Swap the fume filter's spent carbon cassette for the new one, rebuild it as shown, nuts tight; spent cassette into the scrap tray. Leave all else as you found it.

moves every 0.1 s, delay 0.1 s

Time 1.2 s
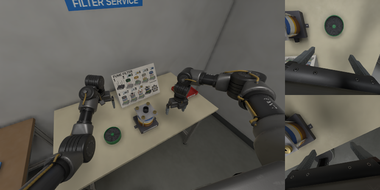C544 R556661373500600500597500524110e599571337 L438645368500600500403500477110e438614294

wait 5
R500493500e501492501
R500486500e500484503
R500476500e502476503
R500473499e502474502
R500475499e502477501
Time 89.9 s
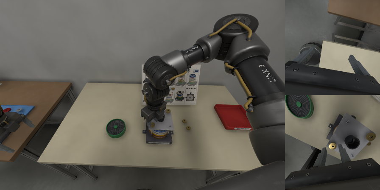C544 R512624328500600500575500566038e565529343 L359630312500600500505500600110e349540257

hold
hold
R501506500
R501513501
R501517501
R500516500
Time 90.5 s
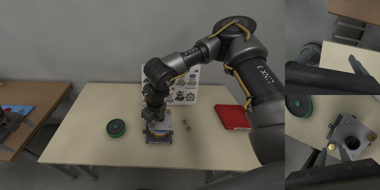C544 R512626329500600500575500566038e565531343 L359630312500600500505500600110e349540257

R500510499
hold
R500500500
R500500500500500500475
hold
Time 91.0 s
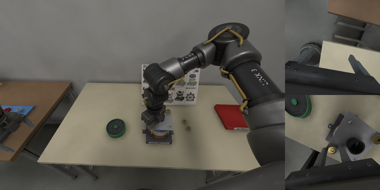C544 R512630329500600500575500566038e565535344 L359630312500600500505500600110e349540257

hold
hold
hold
hold
R500500500500475500500e498494499
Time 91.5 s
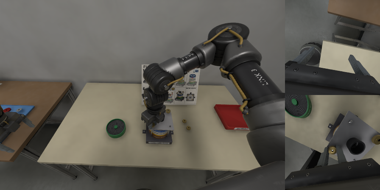C544 R512630329500600500575500566024e565535344 L359630312500600500505500600110e349540257

R500499500501451500500
R501499500501435500500
R501499500500434500500
R501499500500433500500e500494499
R501499500500433500500
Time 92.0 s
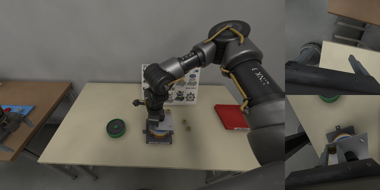C544 R512630329500600500501500600024e565534344 L359630312500600500505500600110e349540257

R501499501501433500500
R501499501501434500500e497494498
R501499501501435500500
R501498501501435500500
R501498501501434500500
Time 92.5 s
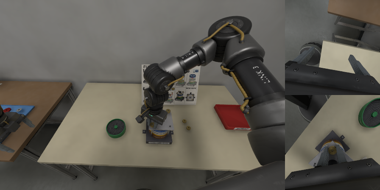C544 R512630329500600500411500546024e564531343 L359630312500600500505500600110e349540257

R500498501501435500500e497492498
R500498501501435500500
R500498501501435500500
R500498501501434500500
R500498501501434500500e498493498
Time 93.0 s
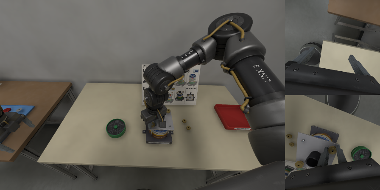C544 R512630329500600500419500441024e563529343 L359630312500600500505500600110e349540257

R500498501501434500500
R500498501501435500500
R500498501500435500500e498493498
R500498501500434500500
R500497500501434500500
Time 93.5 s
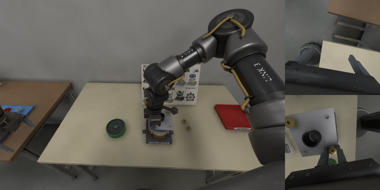C544 R512630329500600500516500401024e562527342 L359630312500600500505500600110e348540257

R500497500500435500500
R500497500500434500500e498493498
R500497500500435500500
R500497500500435500500
R500497500500439500500e499493498
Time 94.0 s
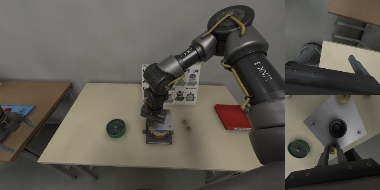C544 R512630329500600500595500470024e561525341 L359631312500600500505500600110e349540257

R500497500500460500500
R500497500500482500500
hold
hold
hold
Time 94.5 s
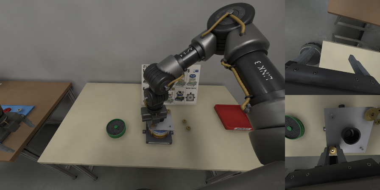C544 R512630329500600500599500517024e560524341 L359631312500600500505500600110e349540256

R500497500500500500510
R500497500500500500509
hold
hold
R501501499500514500500
R501501499500537500500
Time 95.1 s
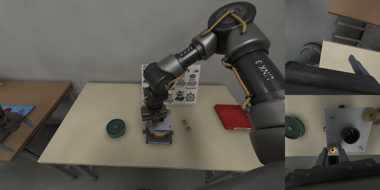C544 R512629329500600500599500517033e560524341 L359631312500600500505500600110e349540257

R500500500500557500500e502503501
R500500500500565500500
R500500500500567501500
R500500499500567501500e503504501
R501500500500566500500
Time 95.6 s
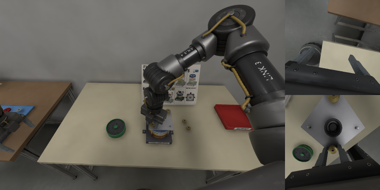C544 R512629329500600500577500436033e561525341 L359630312500600500505500600110e349540257

R501500500500566500500
R500500500500566500500e501504501
R500500500500566500500
R500500500500566500500
R500501500500567500500e502504502
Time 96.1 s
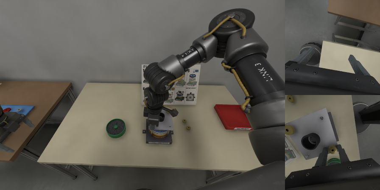C544 R512629329500600500477500403033e562527342 L359630312500600500505500600110e349540257

R500501500500566500500
R500500500500566500500
R500500500500566500500e502503501
R500500500500566500500
R500500500500567500500
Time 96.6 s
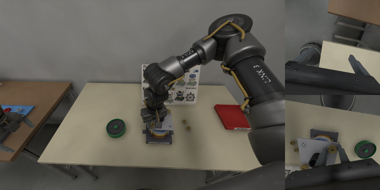C544 R512630329500600500402500478033e563530343 L359631312500600500505500600110e349540257

R500500499500566500500e501503501
R500500500500567500500
R500500500500566500500
R500500500500566500500e502504501
R501501500500566500500
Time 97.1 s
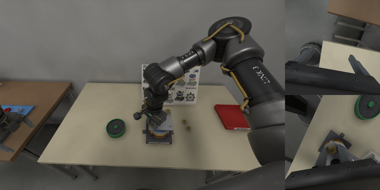C544 R512630329500600500438500578033e564532343 L359630312500600500505500600110e349540257

R501500500500566500500e502503501
R500500500500566501500
R500500500500553500480
R500501499500530500500
hold
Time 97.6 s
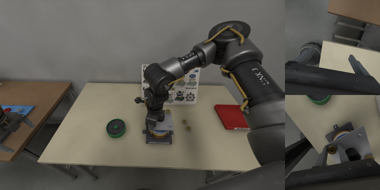C544 R512630329500600501539500592032e565534344 L359631312500600500505500600110e349540257

R500500500500501500500
R500500500500486500500e498496499
R500500500500463500500
R500500500500443500500
R500499500500435500500e499495499
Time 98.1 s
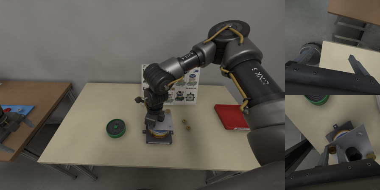C544 R512630329500600500528500596024e564533344 L358630312500600500505500600110e348540257

R500499500500433500500
R500499501500434500500
R500499501500433500500e498494498
R500499501501433500500
R500499501501433500500
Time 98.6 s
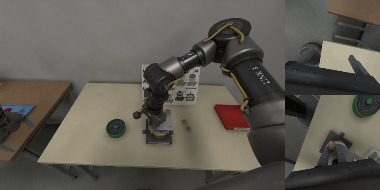C544 R512630329500600500427500568024e564532343 L358631312500600500505500600110e348540257

R500499501501434500500e498495499
R500499501501433500500
R500499501501433500500
R500498501501434500500e498494498
R500498501501434500500
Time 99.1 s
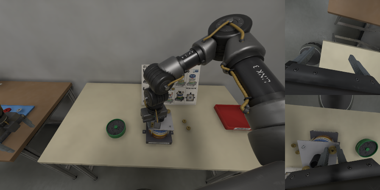C544 R512630329500600500407500463024e563530343 L359631312500600500505500600110e349540257

R500498501501434500500
R500498501501433500500e498493498
R500498501501434500500
R500498501501433500500
R500498501501434500500e498493498
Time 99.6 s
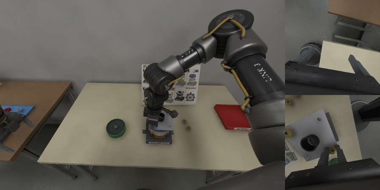C544 R512630329500600500493500400024e562527342 L359630312500600500505500600110e348540257

R500498500501433500500
R500498500501433500500
R500497500500434500500e498494498
R500497500500434500500
R500497500500433500500
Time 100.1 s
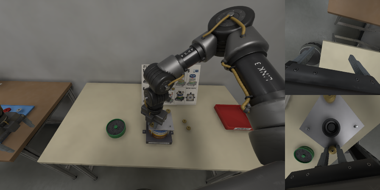C544 R512630329500600500586500450024e561525341 L359630312500600500505500600110e349540256

R500497500500447500500e499493498
R500497500500471500500
hold
hold
hold
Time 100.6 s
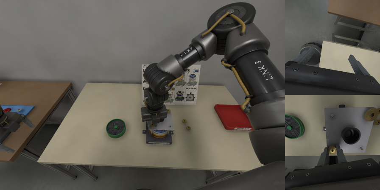C544 R512630329500600500598500518024e560524341 L359631312500600500505500600110e349540257

R500497500501500500510
R500497500501500500509
hold
R500497500500500500500
hold
hold
